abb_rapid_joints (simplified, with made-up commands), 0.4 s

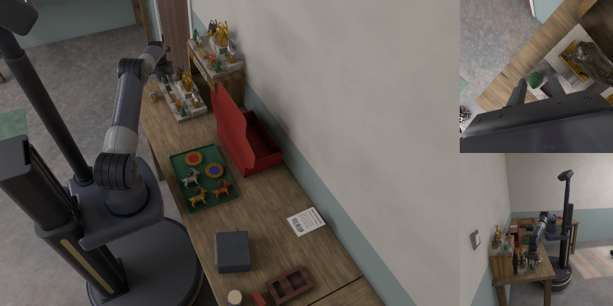R joints -62 76 30 0 60 0, 402 632 45, 12 21 -97, 88 -48 0, 44. Torso joints 515. Base. Camera 122 -691 1147, 27 55 -79, 91 -42 2
MoveAbsJ [-61.6,76.5,29.6,-0.2,59.6,0.1], v10, fine, tool0;
g_MoveTo 43.7;
Set_torso [514.8];
Set_base [0.0,0.0,0.0];

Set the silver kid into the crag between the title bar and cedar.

MoveAbsJ [-61.8,71.0,29.0,0.0,67.5,2.9], v200, fine, tool0;
g_MoveTo 33.0;
Set_base [-0.1,-0.1,0.0];
